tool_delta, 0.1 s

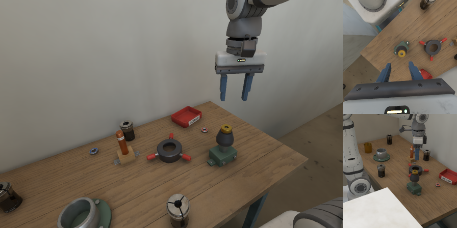R 164 215 413, 1 100 0, -99 1 12, 49. Base. Camera 468, -4 54 84, 100 7 0

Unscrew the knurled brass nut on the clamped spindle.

R502509505499500502500 B500500500
